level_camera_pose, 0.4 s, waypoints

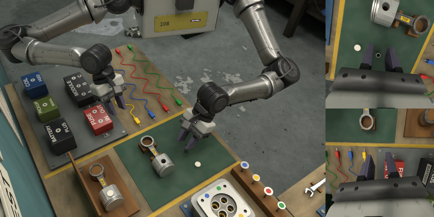R -120 719 622, 31 89 -33, -73 0 -68, 29. L 108 782 542, -39 86 -33, -65 0 76, 29. Base. Camera 852, 3 75 66, 100 -4 0
R470680406531589467427500432029 L527696385461586467435500576029 B500500500

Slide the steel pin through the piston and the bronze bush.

L527700385461586467436500576000
